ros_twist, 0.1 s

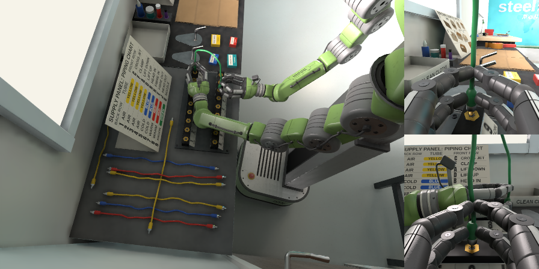R 441 -60 884, 99 15 8, 15 -99 1, 0, tips 18 -4 146, 18 9 148, -18 11 146, -18 -10 146. L 579 -118 886, 38 -93 4, -93 -38 -1, 0, tips 18 8 147, 18 -4 145, -18 -11 145, -18 11 145. Base. Camera 405 560 1776, 7 -38 -92, -97 -24 3

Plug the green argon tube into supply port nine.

right_twist: {linear: {x: -0.002, y: 0.001, z: -0.009}, angular: {x: 0.00, y: 0.00, z: 0.00}}
right_gripper: {position: 0.000}
right_thumb: {thumb_x: 0.000, thumb_y: 0.000, thumb_z: 0.000}
right_index: {index_x: 0.000, index_y: 0.000, index_z: 0.000}
right_middle: {middle_x: 0.000, middle_y: 0.000, middle_z: 0.000}
right_ring: {ring_x: 0.000, ring_y: 0.000, ring_z: 0.000}
left_twist: {linear: {x: 0.000, y: 0.000, z: 0.000}, angular: {x: 0.00, y: 0.00, z: 0.00}}
left_gripper: {position: 0.000}
left_thumb: {thumb_x: 0.000, thumb_y: 0.000, thumb_z: 0.000}
left_index: {index_x: 0.000, index_y: 0.000, index_z: 0.000}
left_middle: {middle_x: 0.000, middle_y: 0.000, middle_z: 0.000}
left_ring: {ring_x: 0.000, ring_y: 0.000, ring_z: 0.000}
cmd_vel: {linear: {x: 0.000, y: 0.000}, angular: {z: 0.00}}
